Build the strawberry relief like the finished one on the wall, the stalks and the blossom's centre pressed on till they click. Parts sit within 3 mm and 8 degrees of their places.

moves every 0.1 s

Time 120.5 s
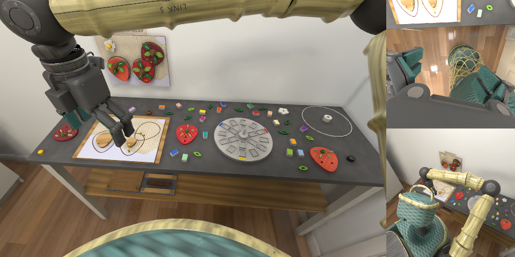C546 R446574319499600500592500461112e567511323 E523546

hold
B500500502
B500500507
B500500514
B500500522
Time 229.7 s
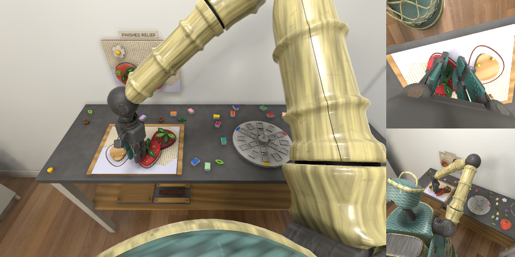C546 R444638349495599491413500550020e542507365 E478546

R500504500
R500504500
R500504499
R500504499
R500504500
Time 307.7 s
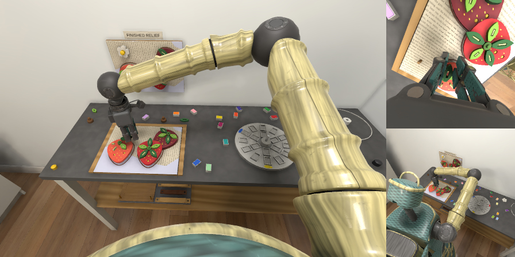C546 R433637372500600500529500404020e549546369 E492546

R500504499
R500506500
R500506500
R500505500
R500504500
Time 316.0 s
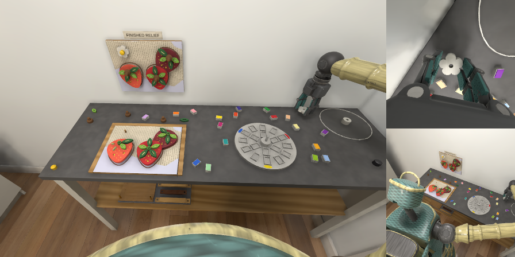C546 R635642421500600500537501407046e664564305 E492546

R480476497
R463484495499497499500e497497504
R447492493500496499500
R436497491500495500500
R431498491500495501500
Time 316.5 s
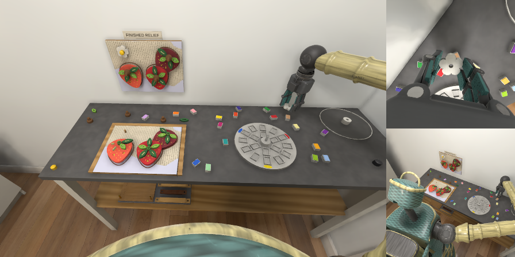C546 R608635417500600501543500410046e661561308 E492546

R429499490499495500500
R429500491499495500500
R430500491500495501500e480493526
R431500490500495501500e478493527
R430500490500495501500e475493529
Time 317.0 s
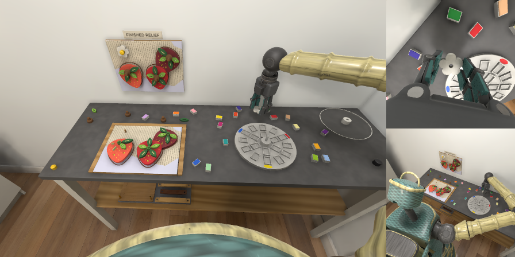C546 R571634412501600500552500414046e651556322 E492546

R429500491500495501500
R429500491500495501500
R430499491500495501500
R430499490500495500500e461493533
R430500490500495500500
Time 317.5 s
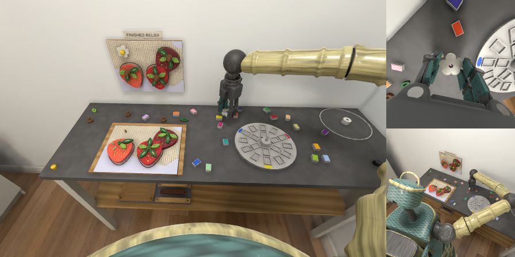C546 R532635407501600500559499420046e633551340 E492546

R430500491500494501500
R430499491500494501500
R430499491500495501500e450497529
R430500491500495501500e449499527
R431500490501495501500e447498524
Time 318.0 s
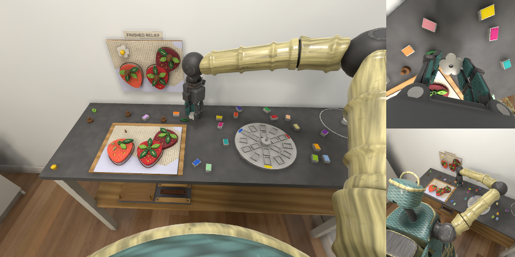C546 R494635402500600499567499426046e606548357 E492546

R431499490501495500500e444498522
R430500490500495500500
R430500491500495501500
R431500491501495501500
R431500491501495501500
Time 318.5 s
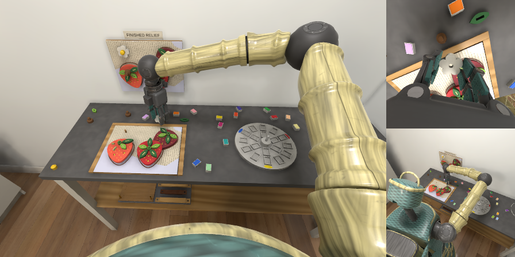C546 R456635397500600500574500433046e573548367 E492546

R433504491500495500500
R438509492500495500500
R449513494501496501500
R462515495
R478512497501499501500
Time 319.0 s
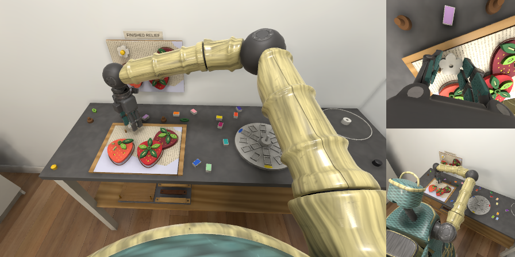C546 R428641393500600500578500438046e544552370 E492546

R490507500
hold
R500500500
hold
hold
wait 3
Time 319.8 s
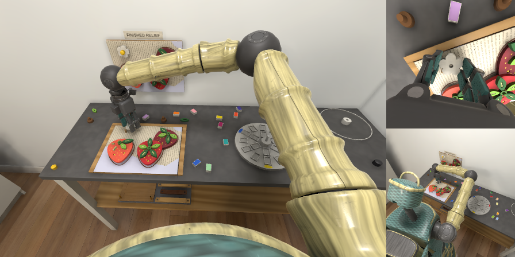C546 R427642393500600500579500438046e541554370 E492546

R493500496500499500500
R487501493
R484501491
R485501492
R491502495
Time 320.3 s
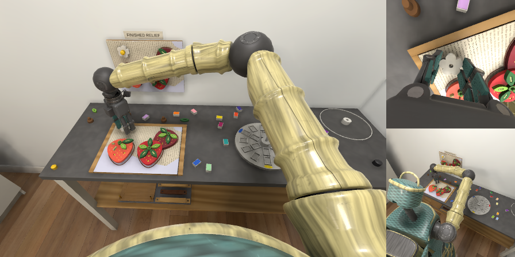C546 R421642389500600500579500439046e536554370 E492546

R497504498
R500504500
R500505500
R500506500
R500508500
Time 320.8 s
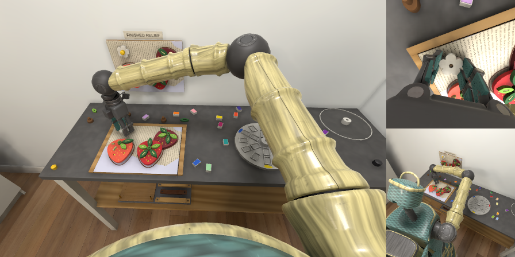C546 R420645389500600500579500439046e535555370 E492546

R500507500
R500506500
R500503499
hold
R500501500
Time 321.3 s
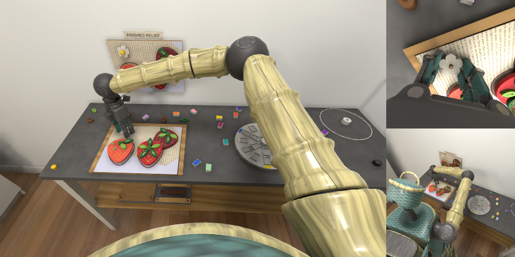C546 R420647389500600500579500439046e534557370 E492546

hold
R500501500500499500511
hold
hold
hold
R500499500
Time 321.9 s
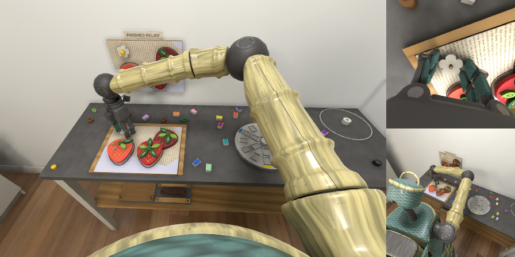C546 R420648389500600500580500440058e535557370 E492546

R500494500
R500486500
R500475500
R500467499500501500503
R500463500
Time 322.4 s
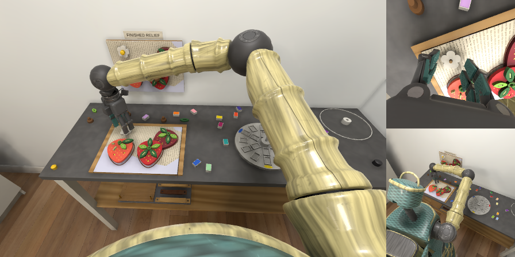C546 R420640389500600500580500439058e536552369 E492546

R500463500
R500466500
R500470500
R499480499
R499489500
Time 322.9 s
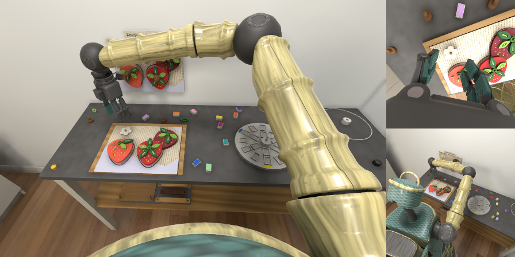C546 R420621389500600500579501439061e537543367 E492546

R500496500
hold
hold
hold
B500500501
B500500507
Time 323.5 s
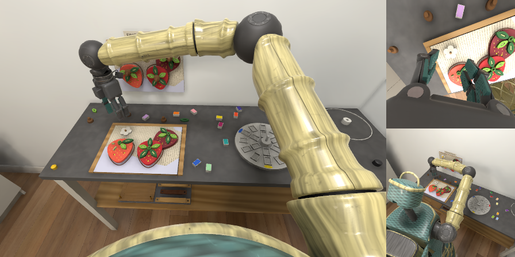C546 R420620389500600500579500439061e537543367 E492546

B500500520
R498500499 B500500535
R497501499500499499500 B500500548
B500500558
R499500499 B500500566
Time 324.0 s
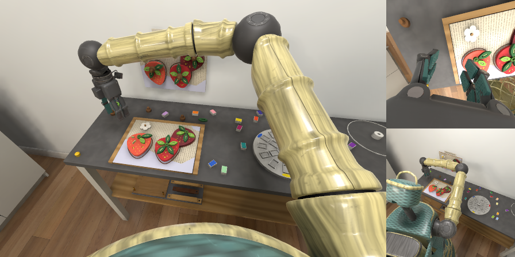C546 R420620389500600500580500440061e536543367 E492546

R499499499 B500500571
B500500573
B500500571
R500500500 B500500566
B500500558
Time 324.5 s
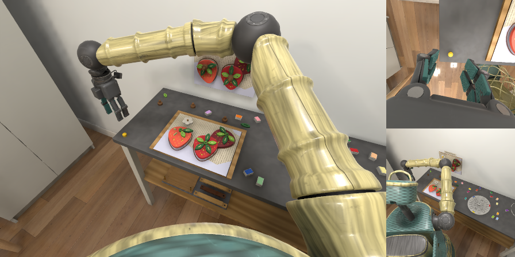C546 R419620389501600500580500440061e533543368 E492546

B500500548
B500500536
R502499501 B500500522
hold
R503500501
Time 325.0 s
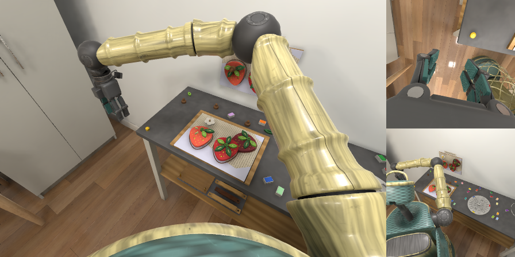C546 R420620389501600500580500439061e536542367 E492546

R502500500
hold
hold
hold
R504500503500499500500
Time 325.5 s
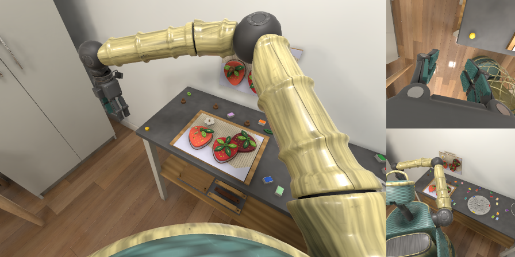C546 R420620389500600500580500439061e537543367 E492546

R509500509500497500500
R520500521500492500500
R532500533500488500474
R544499544500485500500
R550499549500482500500
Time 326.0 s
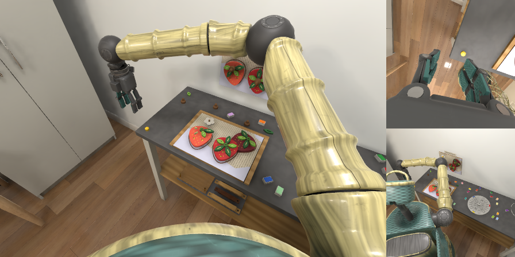C546 R434620403500600500589500454047e548545368 E492546

R551500551500481500500
R550500551500482500500
R551500552500481500500
R551501552500481499500
R551509551500481499500
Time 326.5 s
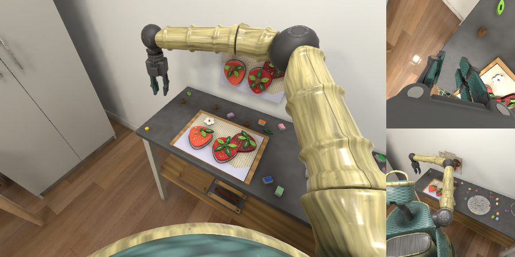C546 R462620431500600500599500488035e564551369 E492546

R551519551500481500500
R549529550500482500500
R546534547501483500500
R536533538501486499500
R527528528501490499500
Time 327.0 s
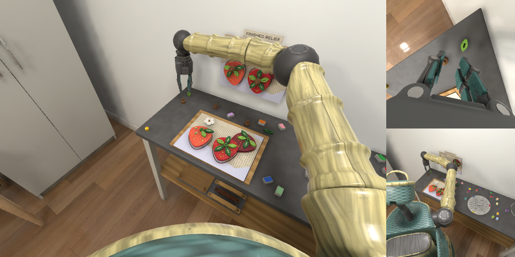C546 R486633455499600499598501518035e570563370 E492546

R515518516501494500500
R507509507501497500500
hold
R499501500
hold
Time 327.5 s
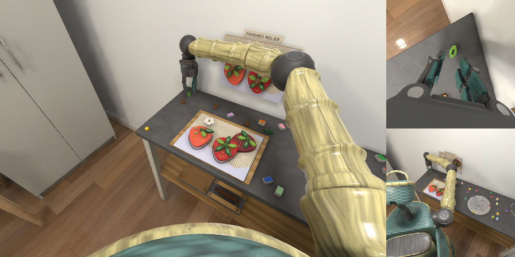C546 R492640462500600500597500526035e570567371 E492546

R499500500
hold
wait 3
R498499499
hold
hold
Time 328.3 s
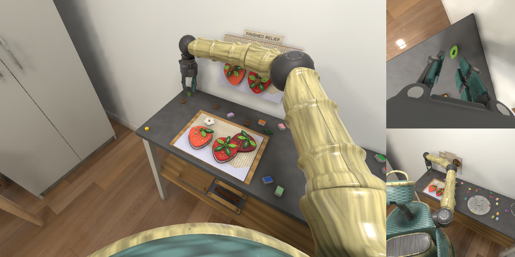C546 R492640462500600500597500526035e570567371 E492546

R500500500
hold
R500501500
R500506500500499500500
R501512500
R502516500500499500500
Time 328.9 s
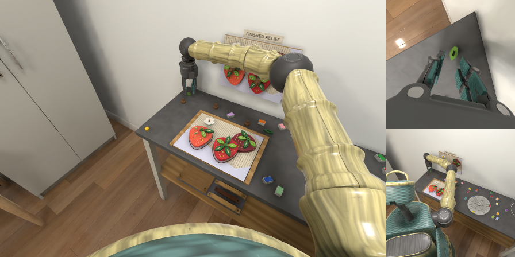C546 R492644462500600500596500527035e570568371 E492546

R502517500
R500514499
R499510499
R499506499
R500503500
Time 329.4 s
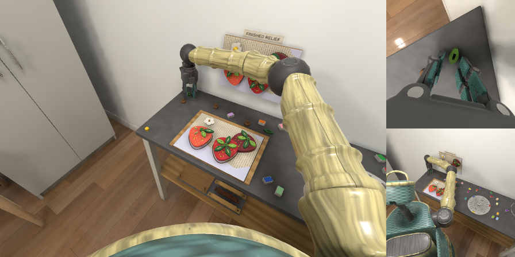C546 R492650462500600500596500527035e569572371 E492546

R500501500
hold
R499500500500500500478
hold
hold
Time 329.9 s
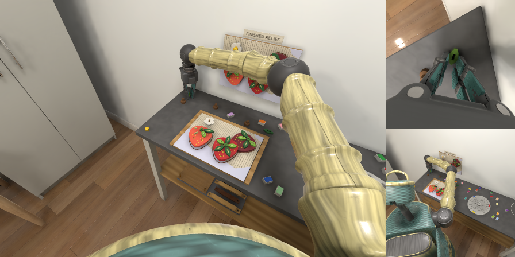C546 R492650462500600500596500527018e569572371 E492546

hold
hold
R500499499500500500493
hold
hold
R500500500
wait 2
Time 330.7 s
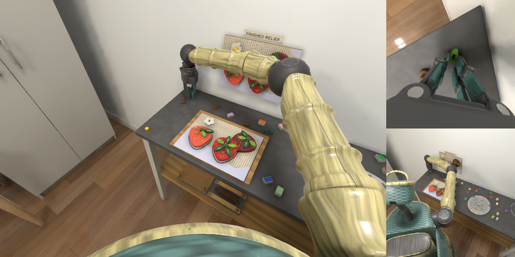C546 R493650462500600500596500527018e570572371 E492546

R500494500
R500488500
R500478500
R499472498500501500500
R500472494500506499500
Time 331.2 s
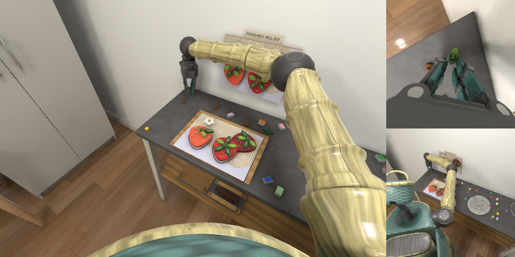C546 R492640461500600500597500526018e570568371 E492546

R501478487500513499500
R503487475500526500500e519470493
R504493465500537500500e518451489
R504496459500542500500e511439486
R504499458499544501500e503435483
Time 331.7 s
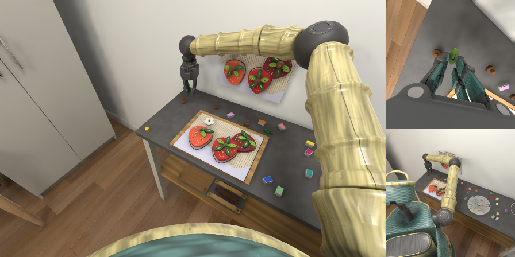C546 R493635447500600501597500475018e578547366 E492546

R505500458499545501500e503446483
R506500458499545500500e508461484
R506500458499544500500e509468485
R505499458499544500500
R504499458500544500500
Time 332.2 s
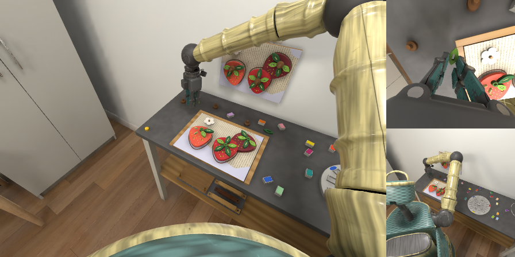C546 R497635422500600501539501408018e581524357 E492546

R503500457500545500500
R504501457499545500500e496466483
R504502461499541500500e492469484
R503503469500533500500
R502504479499522500500
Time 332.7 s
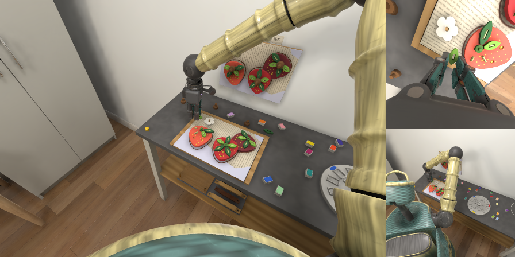C546 R499636402500600501468501405018e580507349 E492546

R501503489499512500500
R500502496499505499500
R499500499500502500500
hold
hold
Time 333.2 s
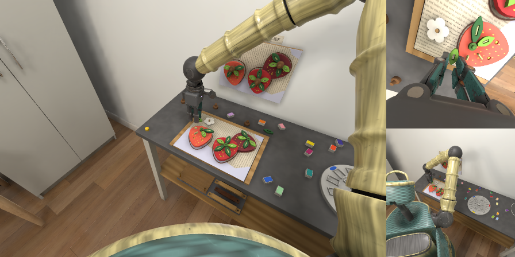C546 R499637400500600500460500408018e578506348 E492546

hold
hold
hold
R500499498
R497500492
R494501485
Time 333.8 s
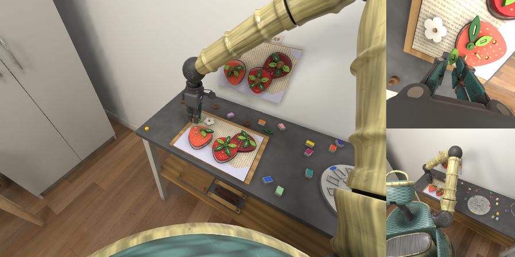C546 R498637398500600500460500408018e578505347 E492546

R492501481
R492501482
R495504488
R498506496
R500506500
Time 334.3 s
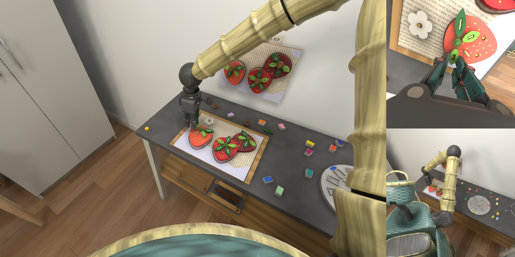C546 R495639392500600500460500408018e576503347 E492546

R500505500
R500504500
R500503500
R500504500
R500504500
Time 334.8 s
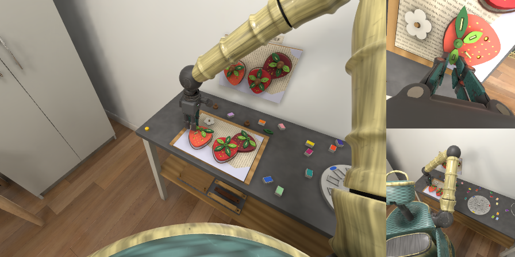C546 R496642392500600500461500408018e575505348 E492546

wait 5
R500500500
hold
hold
R500500500500499499510
R500500500500499499505
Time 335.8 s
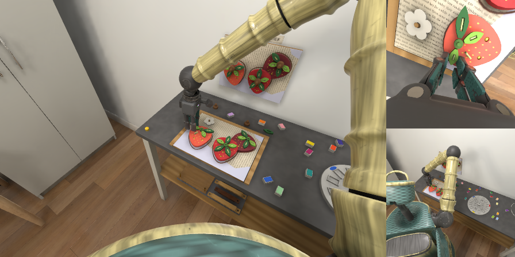C546 R496642392500600500461500408026e575505348 E492546

R500500500500500500500
hold
hold
hold
R499497499
R499492499
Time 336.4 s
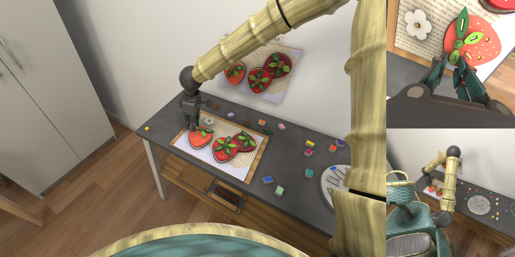C546 R496642392500600500461500408023e575505348 E492546

R500486500e502491494
R500480500
R504481500500500500511
R511488499500501500500
R524495499
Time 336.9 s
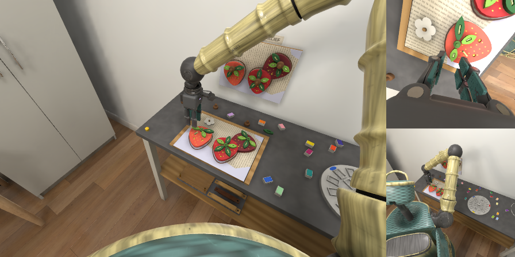C546 R498634392500600500460500408034e579501344 E492546

R540498499500502500500
R554499499500503500500e541498483
R561500499500504500500e545498479
R562500498500504500500e547501478
R563500498500503499500e548503476
